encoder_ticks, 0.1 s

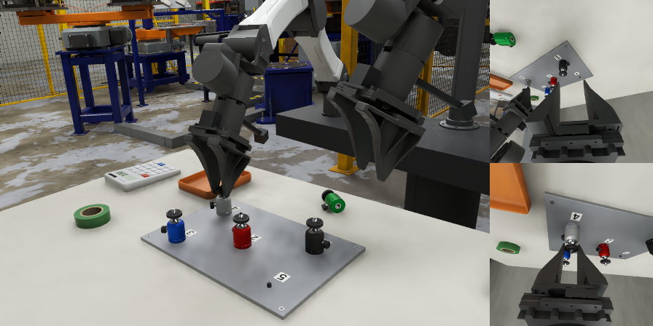R joints 21 50 64 33 93 5, 589 -101 56, 52 15 -84, -27 96 0, 24. L joints 20 25 86 39 90 0, 497 143 136, 47 -17 -87, 33 94 0, 44. Camera 973 473 354, -57 -75 -34, -78 62 -5
2287,2615,2781,2422,3103,2101,24,2271,2329,3025,2497,3070,2050,44

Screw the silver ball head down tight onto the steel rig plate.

2316,2654,2702,2510,3269,2379,14,2271,2329,3025,2497,3070,2050,44
